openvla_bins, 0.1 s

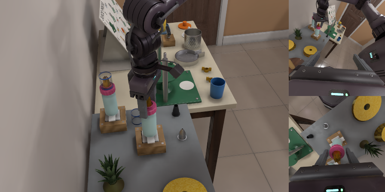R 10 29 789, 7 76 65, -36 62 -69, 58. L 265 71 379, -6 -18 98, 83 -55 -4, 110. Camera 1497, -6 -76 -65

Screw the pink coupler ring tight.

128 129 128 127 112 114 135 128 128 128 128 128 128 255
